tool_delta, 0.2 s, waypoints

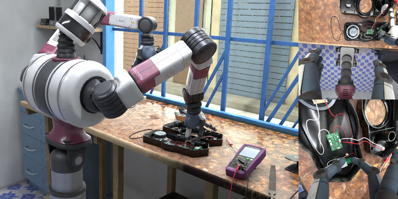R 218 559 1576, 13 95 28, 76 -28 59, 12, tips 0 -16 145, 23 103 129, 0 14 146, -23 103 129. L -5 302 1660, 0 100 0, 71 0 -70, 126, tips 0 76 145, 23 -74 147, 0 -74 147, -23 -74 147. Camera 1591, 1 23 97, 100 -2 0

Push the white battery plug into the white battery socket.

R499498506500499500499t500500499m500500500 L500500500
